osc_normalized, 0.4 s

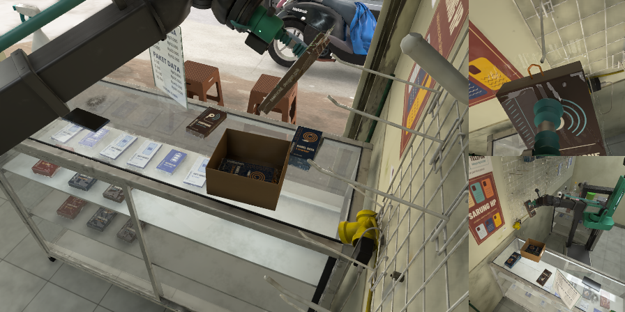R 438 -723 1364, -29 -85 -43, -91 39 -14, 0. Camera -67 -646 1607, 73 4 -68, 7 -100 2

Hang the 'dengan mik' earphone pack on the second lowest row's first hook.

[-0.050, -0.076, -0.052, -0.013, 0.003, 0.013, 1.00]
